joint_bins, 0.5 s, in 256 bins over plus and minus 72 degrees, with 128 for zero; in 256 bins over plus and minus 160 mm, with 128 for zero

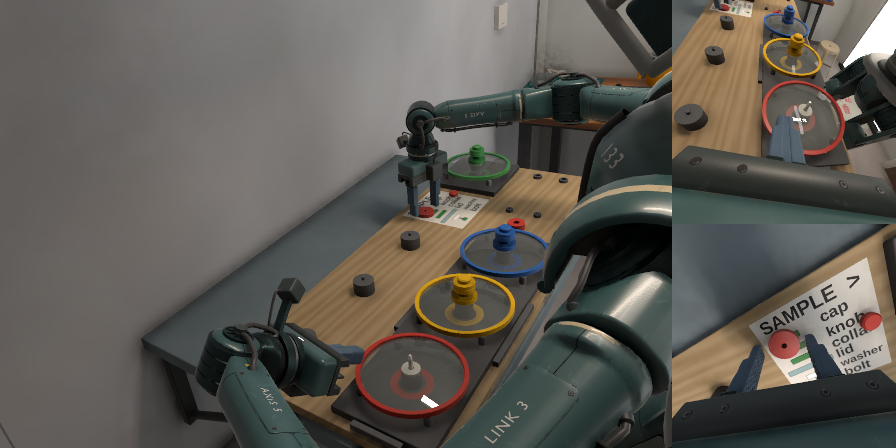R joints 78 43 -83 69 -97 85 -138, 563 -314 890, 0 1 -100, -29 -96 -1, 55. L joints 47 71 -56 101 -47 76 -86, 382 232 958, -18 -82 -54, -98 21 0, 0. Torso joints 399. Base. Camera 17 674 1478, 56 -68 -48, -81 -58 -12

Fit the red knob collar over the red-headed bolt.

127 128 128 127 128 127 128 36 128 128 128 128 128 128 128 0 128 128 128 128
